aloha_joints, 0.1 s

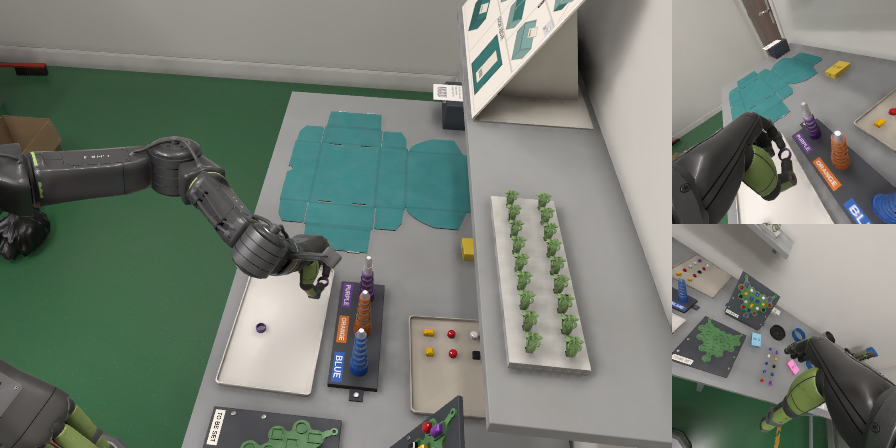R joints 120 36 -81 109 -94 96 -107, 445 -103 333, 0 0 -100, 100 0 0, 96, tips 15 -12 123, 21 106 124, 4 106 125, -13 107 122, -28 104 102. L joints 73 45 -70 88 37 -112 124, 564 375 97, 24 6 -97, 1 -100 -6, 7, tips 18 -30 107, 19 -61 109, 7 -43 69, -10 -40 62, -21 -40 56. Torso joints 348. Base. Camera 787 -288 913, -21 69 -69, 95 30 1
[1.279, 0.792, -1.224, 1.544, 0.642, -1.953, 2.171, 0.07, 0.018, -0.030, 0.107, 0.019, -0.061, 0.109, 0.007, -0.043, 0.069, -0.010, -0.040, 0.062, -0.021, -0.040, 0.056, 2.092, 0.630, -1.420, 1.907, -1.640, 1.678, -1.876, 1.00, 0.015, -0.012, 0.123, 0.021, 0.106, 0.124, 0.004, 0.106, 0.125, -0.013, 0.107, 0.122, -0.028, 0.104, 0.102, 0.348, 0.000, 0.000, 0.000]

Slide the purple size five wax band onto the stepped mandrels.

[1.353, 0.760, -1.220, 1.352, 0.614, -1.872, 2.027, 0.04, 0.018, -0.032, 0.106, 0.019, -0.057, 0.107, 0.007, -0.043, 0.069, -0.010, -0.040, 0.061, -0.021, -0.040, 0.056, 2.092, 0.630, -1.419, 1.908, -1.640, 1.678, -1.876, 1.00, 0.015, -0.012, 0.123, 0.021, 0.106, 0.124, 0.004, 0.106, 0.125, -0.013, 0.107, 0.122, -0.028, 0.104, 0.102, 0.348, 0.000, 0.000, 0.000]
